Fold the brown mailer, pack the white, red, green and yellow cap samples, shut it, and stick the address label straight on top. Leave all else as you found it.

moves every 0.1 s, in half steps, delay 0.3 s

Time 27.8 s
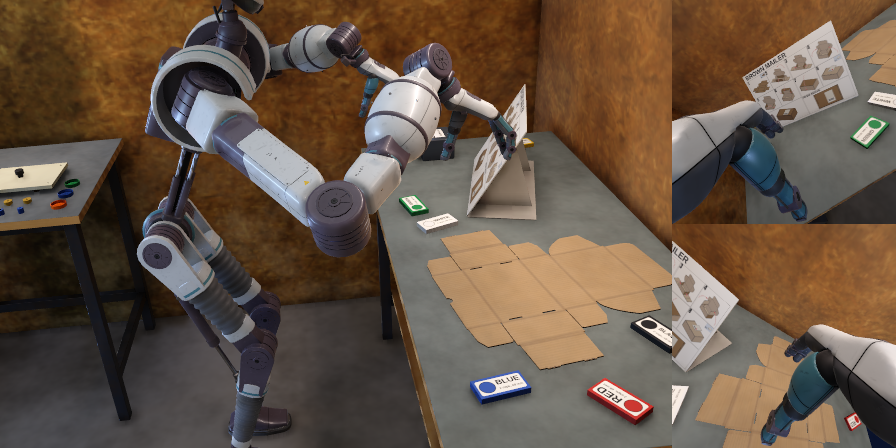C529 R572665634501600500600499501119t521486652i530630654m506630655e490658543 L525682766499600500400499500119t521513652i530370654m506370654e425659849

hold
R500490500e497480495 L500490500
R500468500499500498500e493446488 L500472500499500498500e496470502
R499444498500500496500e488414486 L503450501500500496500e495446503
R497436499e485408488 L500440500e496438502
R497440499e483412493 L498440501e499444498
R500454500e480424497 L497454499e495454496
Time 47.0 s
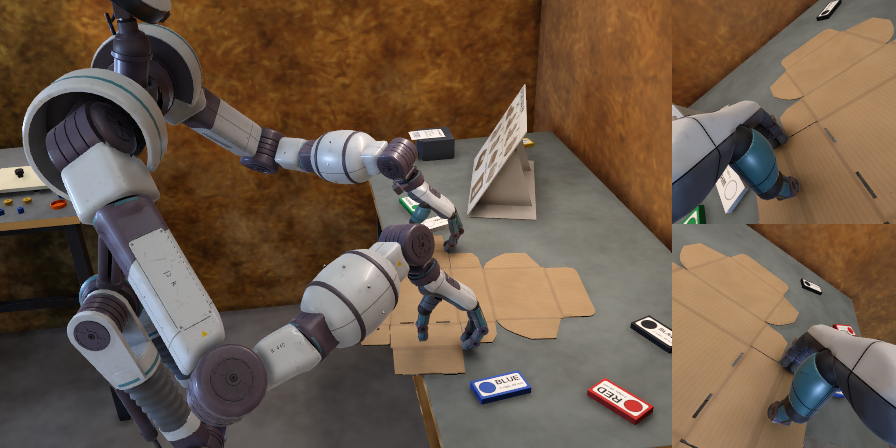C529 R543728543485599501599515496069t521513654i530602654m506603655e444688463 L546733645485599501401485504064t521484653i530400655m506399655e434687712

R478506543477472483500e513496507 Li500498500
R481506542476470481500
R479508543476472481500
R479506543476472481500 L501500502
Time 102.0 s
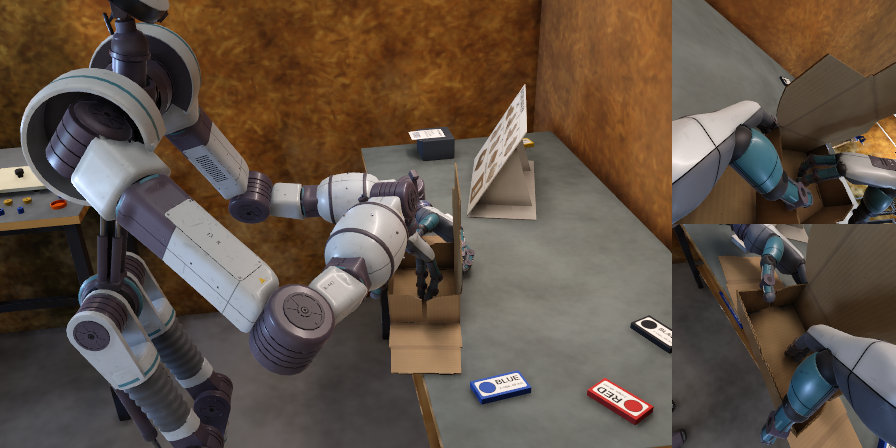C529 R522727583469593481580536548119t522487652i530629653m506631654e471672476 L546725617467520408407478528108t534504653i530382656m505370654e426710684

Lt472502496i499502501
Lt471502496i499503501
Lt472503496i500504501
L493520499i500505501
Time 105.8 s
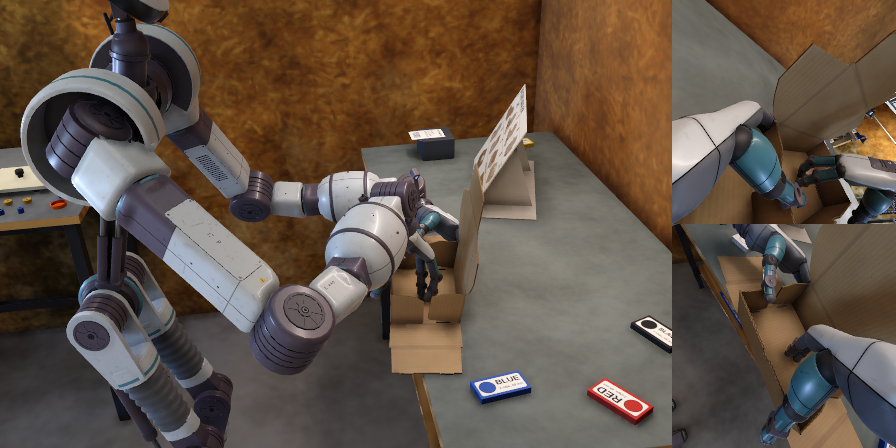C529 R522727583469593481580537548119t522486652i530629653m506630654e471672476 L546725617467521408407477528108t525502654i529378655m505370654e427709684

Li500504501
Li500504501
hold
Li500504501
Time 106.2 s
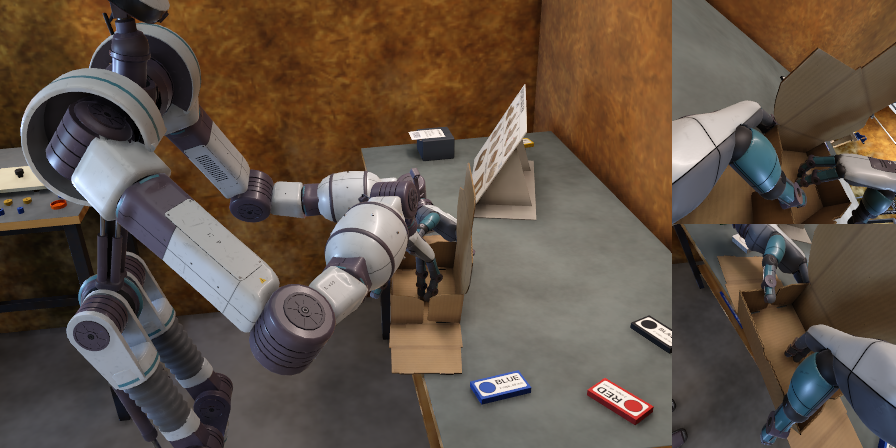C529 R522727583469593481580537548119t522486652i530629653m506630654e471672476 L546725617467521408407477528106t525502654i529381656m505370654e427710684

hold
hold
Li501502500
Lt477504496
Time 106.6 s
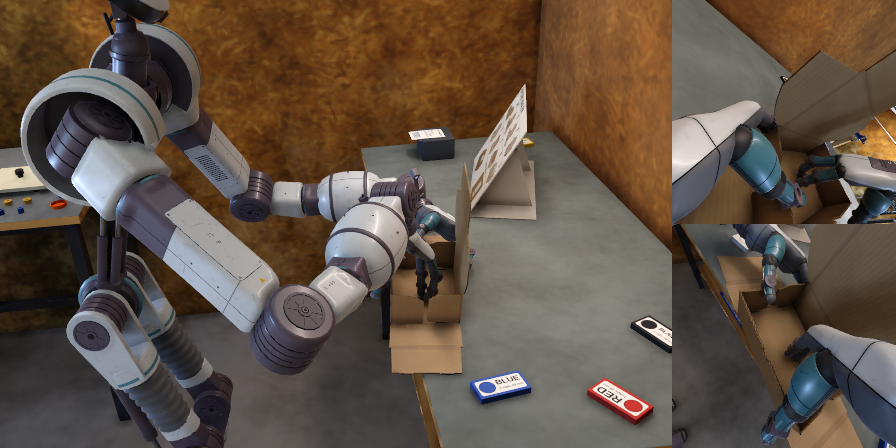C529 R522727583469593481580537548119t522486652i530629653m506630654e471672476 L546725617467521408407477528105t525501654i529382656m505370654e427710684

Li501501500
hold
hold
Li499501500
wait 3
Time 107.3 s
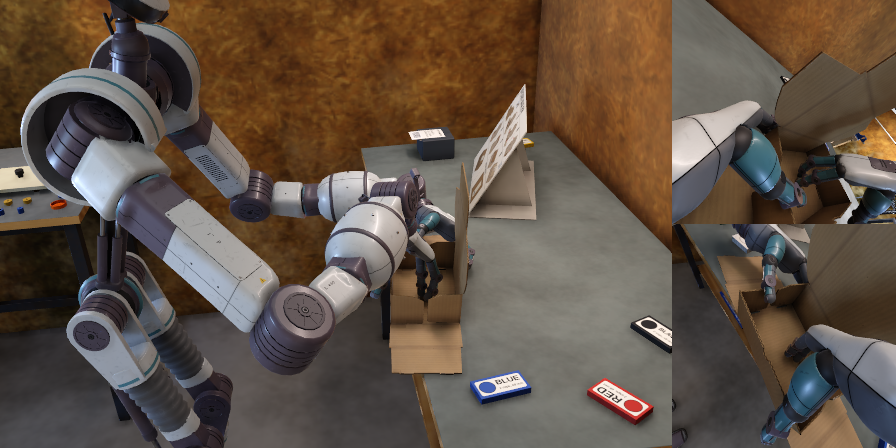C529 R522727583469593481580537548119t522486652i530629653m506630654e471672476 L546725617467521408407477528105t525501654i529382656m505370654e427710684

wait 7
Lt476504496i500502501
hold
hold
Lt476503496
Li500501500
Li500500499
Li500499499
Rm499510500 Li500501500
Li500502501
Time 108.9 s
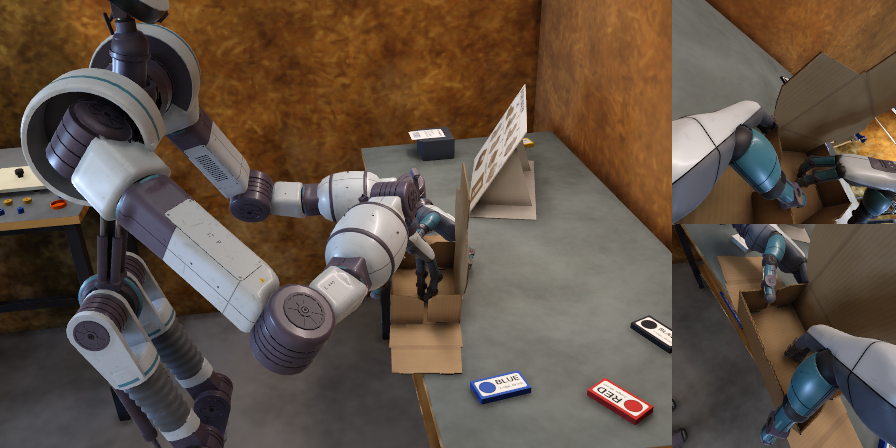C529 R522727583469593481580537548119t522486652i530629653m506630654e471672476 L546724617467521408407477528105t525502654i529382656m505370654e426710684

Li500504501
Li500504501
Li500502500
Li500502500
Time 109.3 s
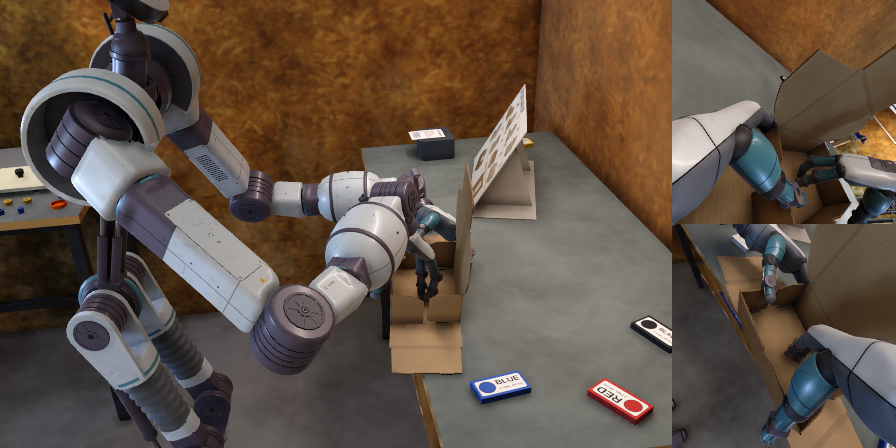C529 R522727583469593481580537548119t522486652i530629653m506630655e471672476 L546724617467521408407477528106t525502654i530381656m505370654e427709684

hold
Lt475503495i500502501
Rm499511499
hold
Lt476504496i500499500
Li500498499
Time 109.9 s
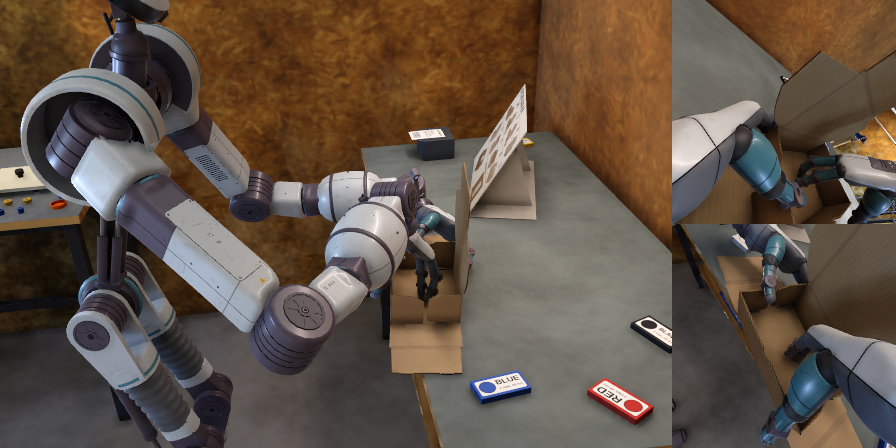C529 R522727583469593481580537548119t522486652i530629653m506630655e471672476 L546724617467521408407477528105t525501654i530382656m505370654e427709684

Lt477504496i500497499
hold
hold
hold
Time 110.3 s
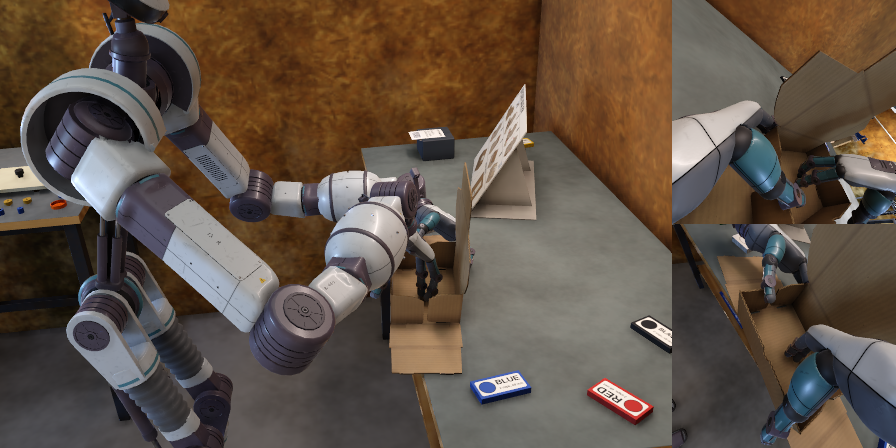C529 R522727583469593481580537548119t522486652i530629653m506630655e471672476 L546724617467521408407476528106t524501654i530381656m505370654e427709684

Li499502500
Rm499510498
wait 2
Li500502501
Li500503501
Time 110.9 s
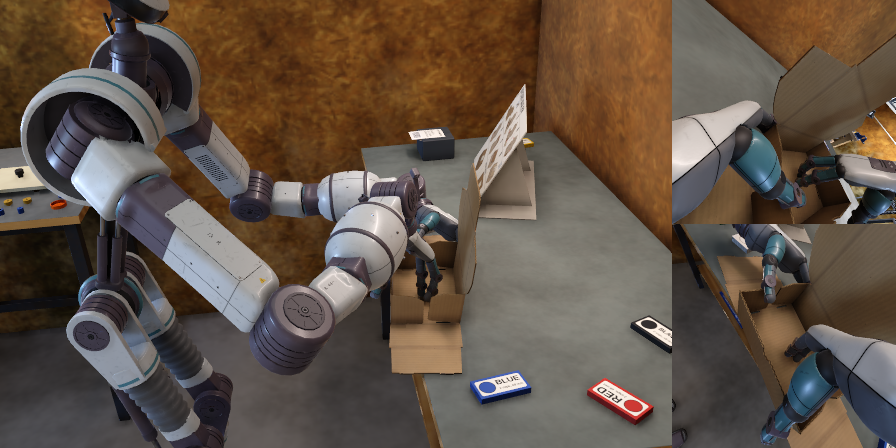C529 R522727583469593481580537548119t522486652i530629653m506631654e471672476 L546724617467521408407477528107t524502654i529379655m505370654e427709684

Rm498510500 Li500504501
Li500505501
Li500505501
Li500505501
Rm499510500
hold
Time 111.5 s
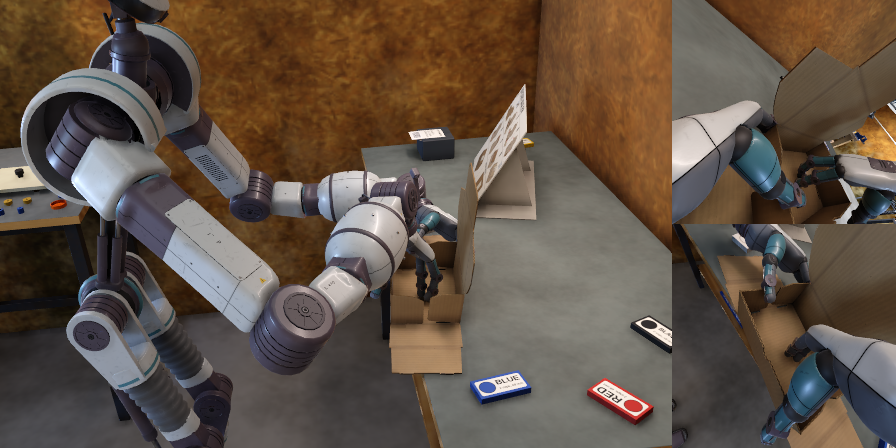C529 R522727583469593480580537548119t522486652i530629653m506631654e471672476 L546724617467521408407477528106t524502654i529380656m505370654e427709684

hold
hold
Li500502500
hold
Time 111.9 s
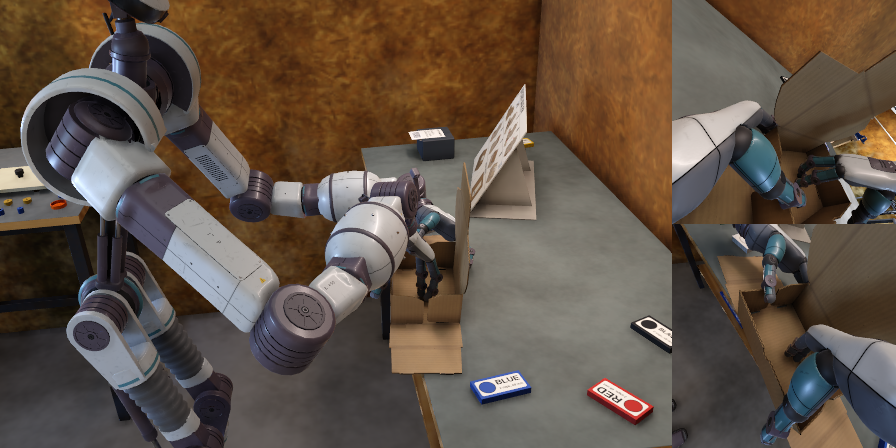C529 R522727583469593480580537548119t522486652i530629653m506630654e471672476 L546724617467521408407477528105t524502654i529382656m505370654e427709684

hold
Li500502501
hold
hold
Li501499499
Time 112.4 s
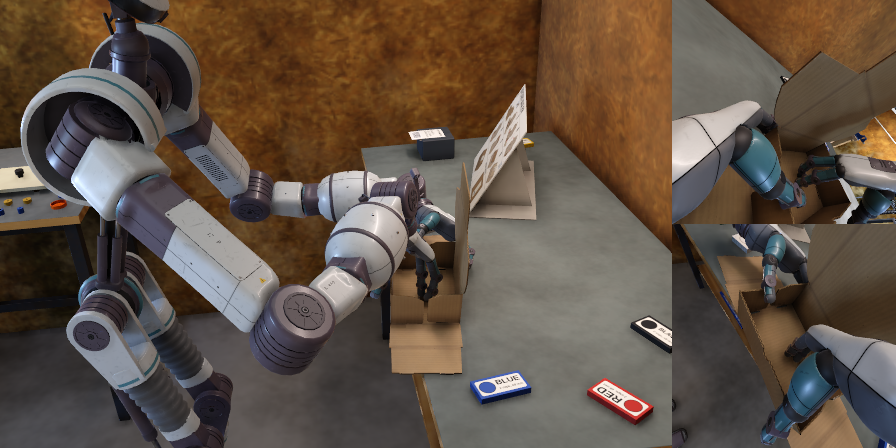C529 R522727583469593481580537548119t522486652i530629653m506630654e471672476 L546724617467521408407477528105t524502654i529382656m505370654e427709684

Li501498499
Lt476503495i501497499
hold
hold
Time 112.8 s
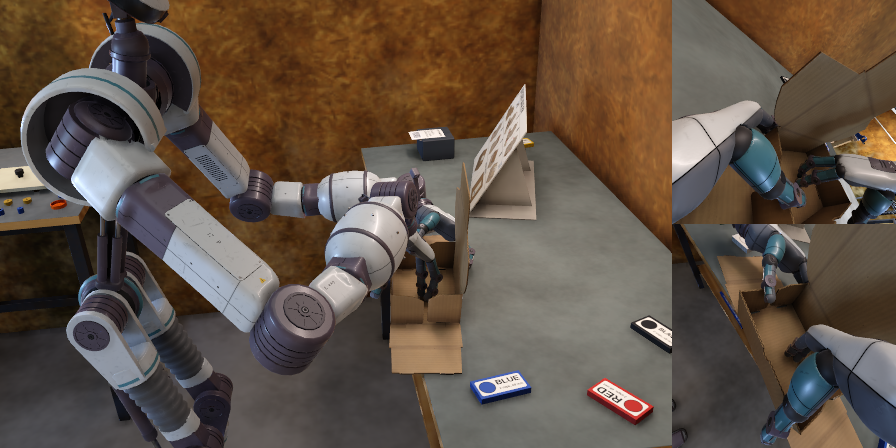C529 R522727583469593481580537548119t522486652i530629653m506630654e471672476 L546724617467521408407477528105t524502654i530382656m505370654e426709684

Rm499510500 Lt476504496i499501500
Lt477504496i499502500
Lt478504496i499503501
hold
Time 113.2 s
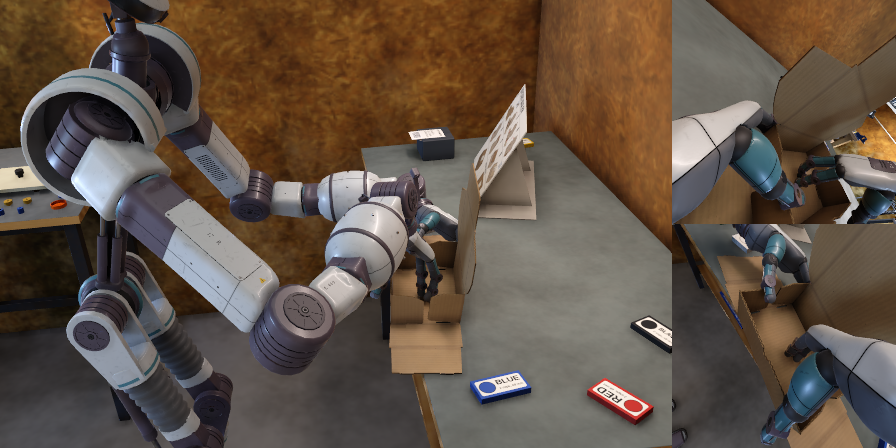C529 R522727583469593481580537548119t522486652i530629653m506630655e471672476 L546724617467521408407476528107t524501654i530379655m505370654e427709684

Lt478504496i500504501
Li500505501
Lt478504496
Li499502500
Lt478504496
hold
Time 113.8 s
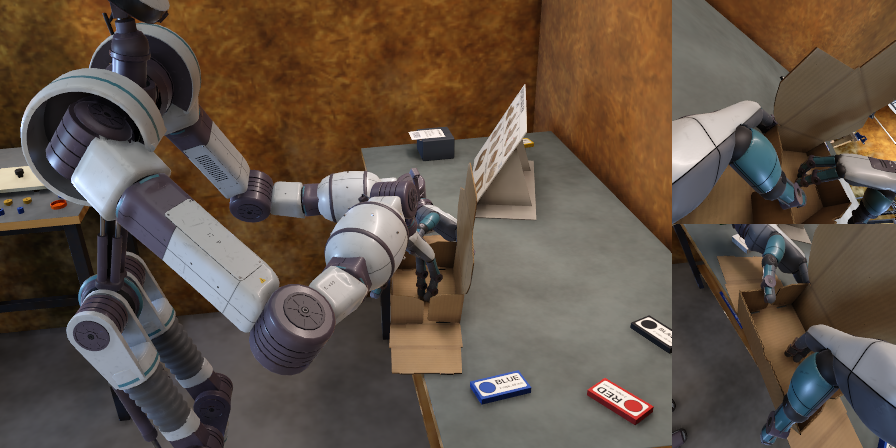C529 R522727583469593481580537548119t522486652i530629653m506630655e471672476 L546724617467521408407477528106t525501654i530381656m505370654e426710684

Lt479504496
Li500502501
Rm498510499 Lt479504497
Lt479505497i500503501
Lt480505497
Li500502500
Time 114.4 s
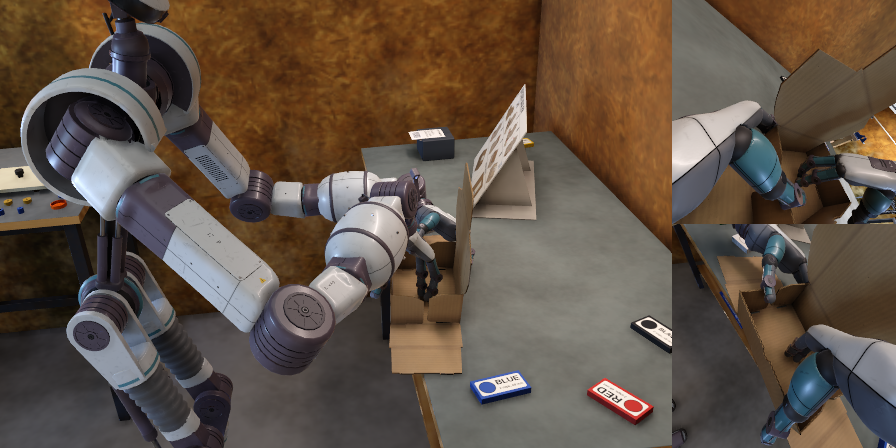C529 R522727583469593481580537548119t522486652i530629653m506630655e471672476 L546724617467521408407477528105t525501653i529381656m505370654e427710684

hold
hold
Li500501500
Lt478504496
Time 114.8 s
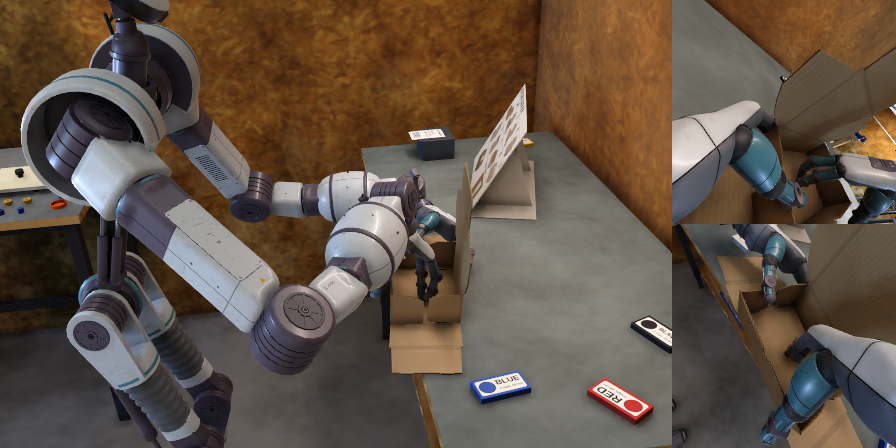C529 R522727583469593481580537548119t522486652i530629653m506630655e471672476 L546725617467521408407477528106t526502654i530382656m505370654e426710684

hold
Li500501500
Rm499511498
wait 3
Li500502501
Rm499510500
Li499503501
Lt478504496i499504501
Li499502500
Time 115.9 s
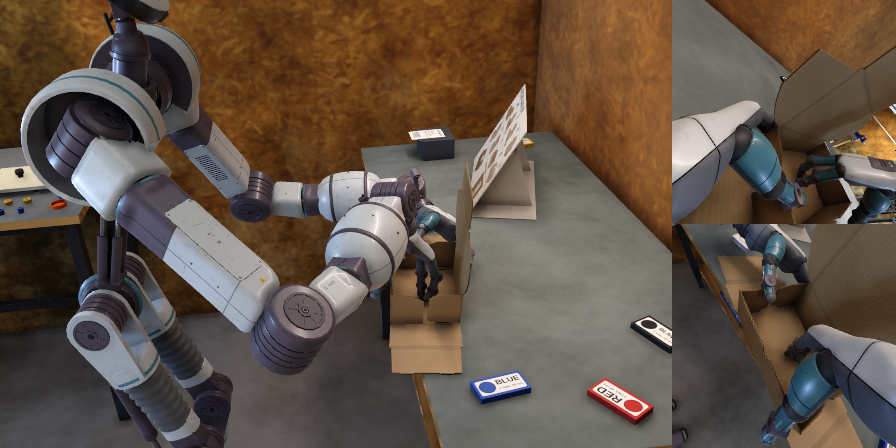C529 R522727583469593480580537548119t522486652i530629653m506631654e471672476 L546725617467521408407477528106t526501654i530381656m505370654e427710684

Li500501500
hold
Li500499500
hold
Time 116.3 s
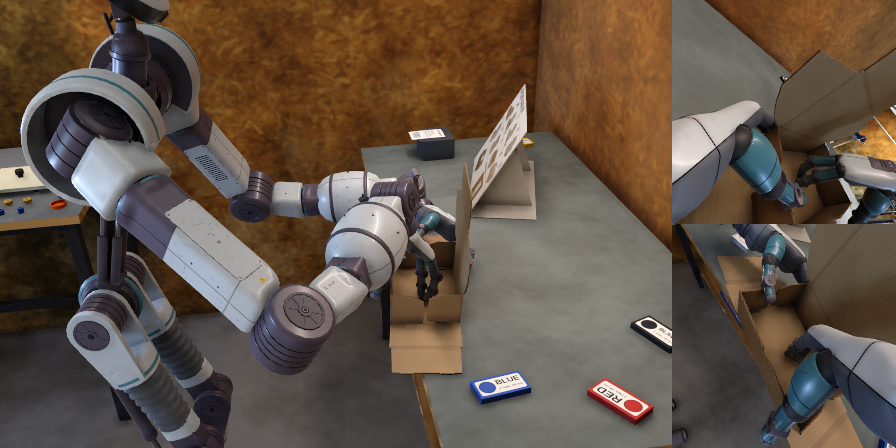C529 R522727583469593480580537548119t522486652i530629653m506630654e471672476 L546724617467521408407477528105t525501654i529382657m505370654e426710684

Li500501500
Lt479505497i500501500
hold
Lt480504497i501500500
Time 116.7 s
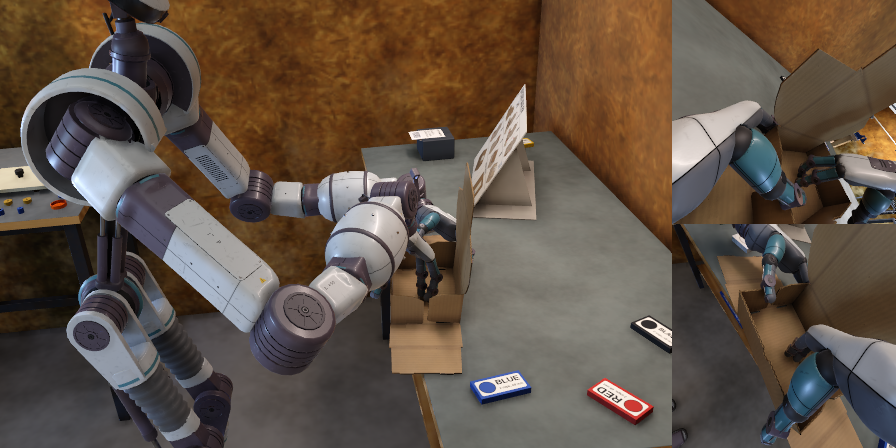C529 R522727583469593480580537548119t522486652i530629653m506630654e471672476 L546724617467521408407477528106t525501653i529380656m505370654e427710684

hold
hold
Li500501500
Li499501500
Rm498510500 Lt478504496
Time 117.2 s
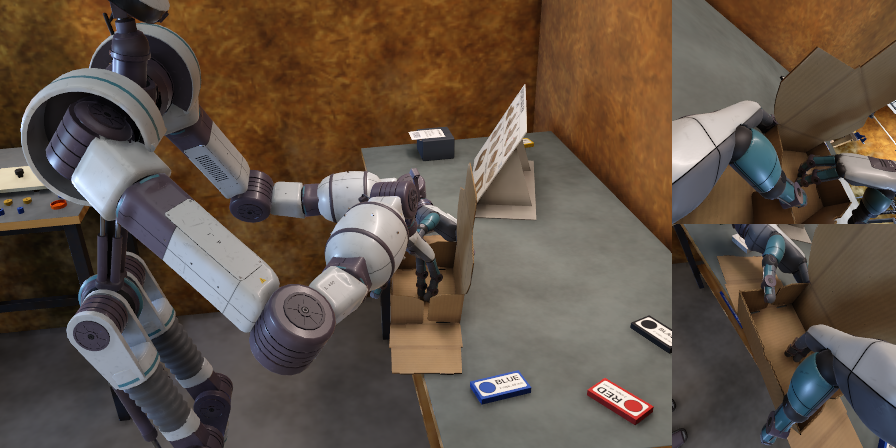C529 R522727583469593480580537548119t522486652i530629653m506630654e471672476 L546725617467521408407477528107t526502654i530379656m505370654e426710684

Li499502500
hold
hold
Li500503501
hold
Li500504501
Rm499511499 Li500504501
Li500504501
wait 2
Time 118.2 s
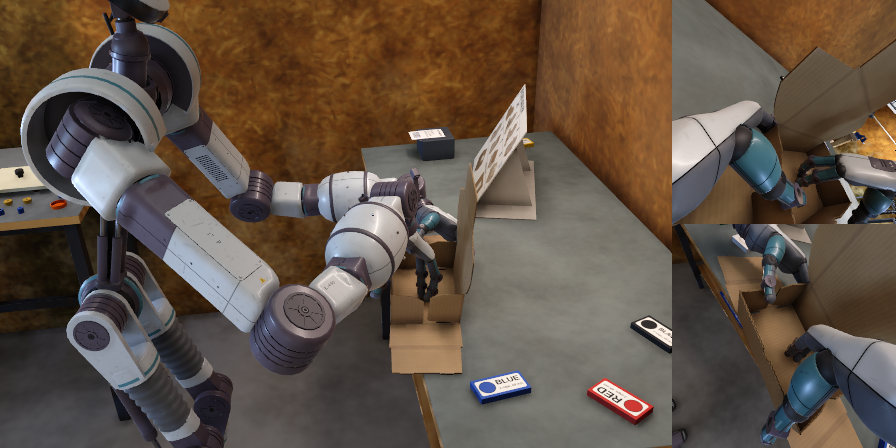C529 R522727583469593481580537548119t522486652i530629653m506630655e471672476 L546725617467521408407477528106t526501654i529380656m505370654e427710684

Li500503501
hold
Li500501500
Li500500499
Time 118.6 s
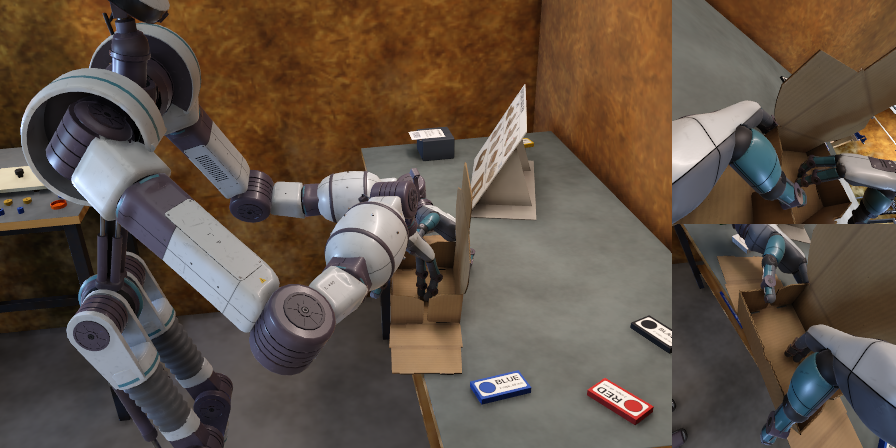C529 R522727583469593481580537548119t522486652i530629653m506630655e471672476 L546725617467521408407477528105t526501654i529382656m505370654e426710684

Li500499499
hold
Li500502501
hold
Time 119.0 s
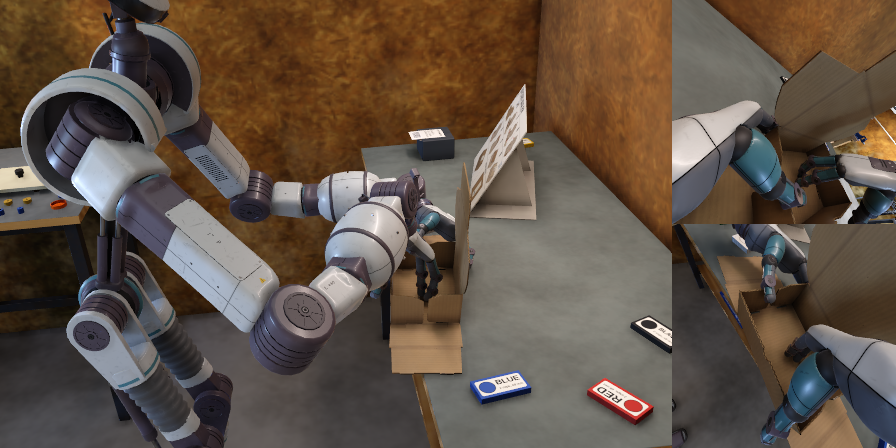C529 R522727583469593481580537548119t522486652i530629653m506630655e471672476 L546725617467521408407477528105t526501654i529382656m505370654e426710684

Li500504501
Li500501500
hold
hold
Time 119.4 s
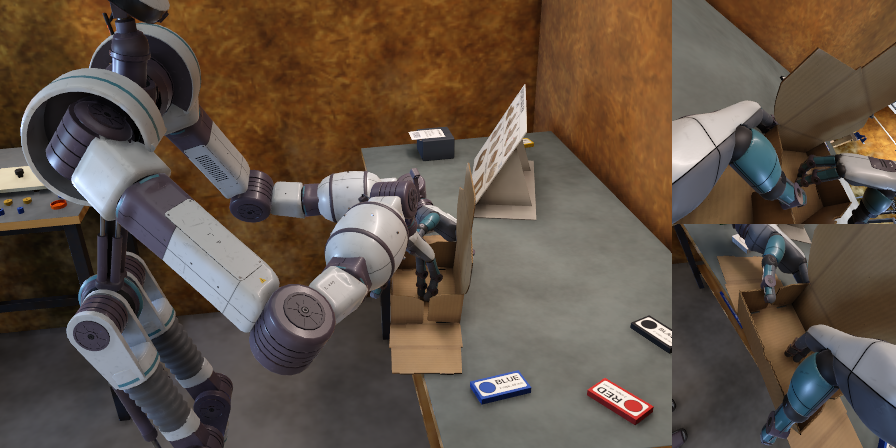C529 R522727583469593481580537548119t522486652i530629653m506630655e471672476 L546725617467521408407477528106t526501654i530381656m505370654e427710684

hold
hold
hold
hold
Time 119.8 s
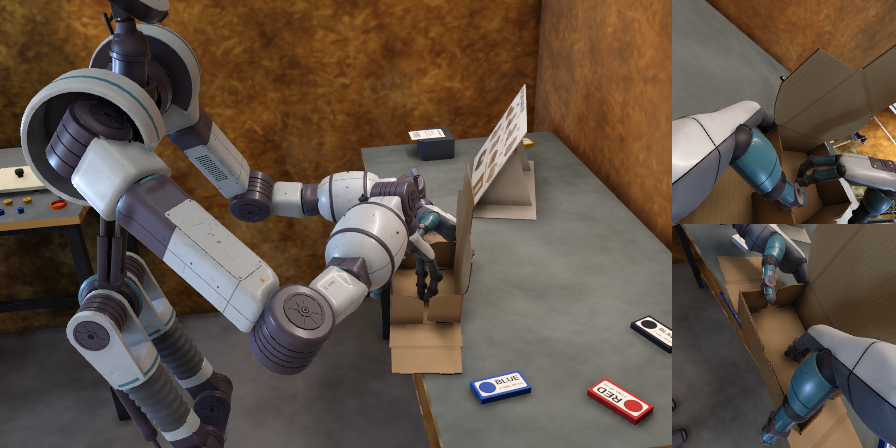C529 R522727583469593481580537548119t522486652i530629653m506630655e471672476 L546725617467521408407477528106t526501654i530381656m505370654e426710684

Li500502500
Li500502501
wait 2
Rm499511498 Li500500499
Li500499499
Li500497499
hold
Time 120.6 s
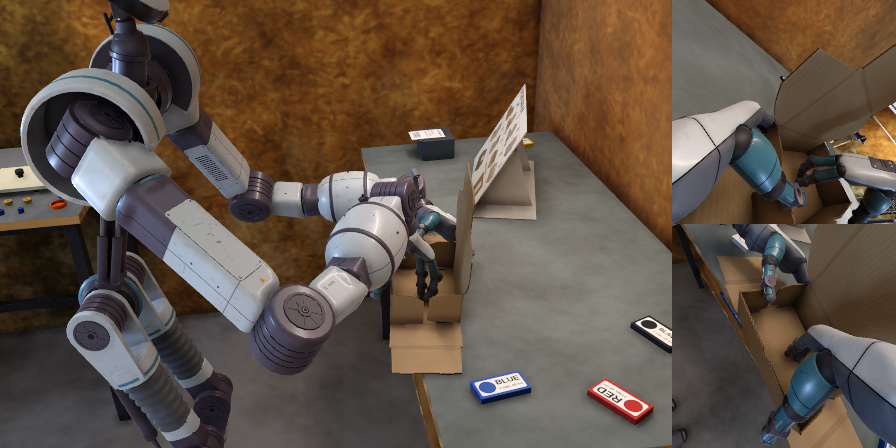C529 R522727583469593481580537548119t522486652i530629653m506630655e471672476 L546725617467521408407477528106t526501654i530381656m505370654e426710684

hold
Rm498511500 Li499503501
hold
hold
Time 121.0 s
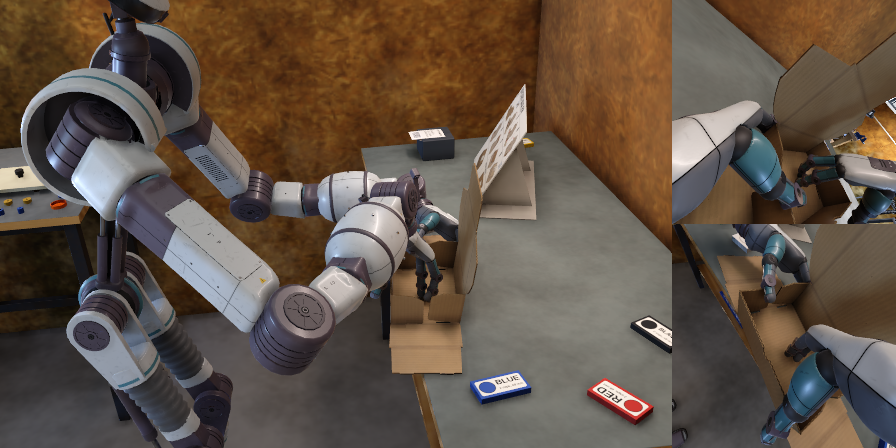C529 R522727583469593480580537548119t522486652i530629653m506631654e471672476 L546725617467521408407477528108t526501654i530377655m505370654e427710684

Li500502500
hold
Li501501500
Lt480504497i500502501
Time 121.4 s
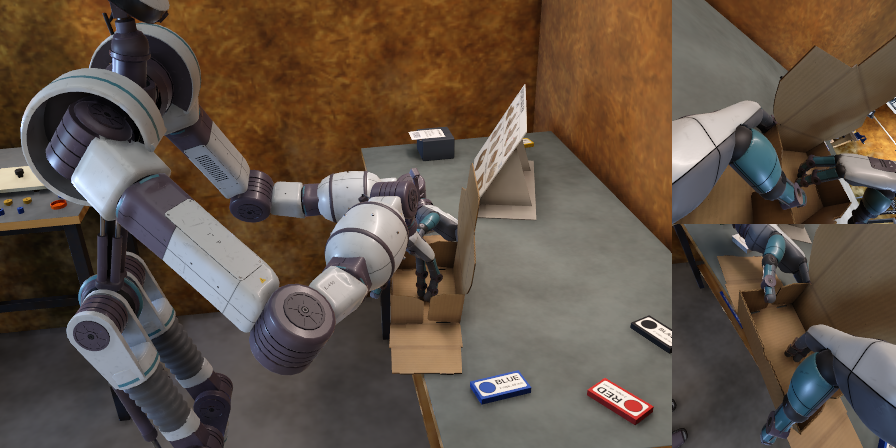C529 R522727583469593480580537548119t522486652i530629653m506631654e471672476 L546725617467521408407477528107t525501654i529379656m505370654e427710684

Li500503501
Li500502501
Li500501500
hold
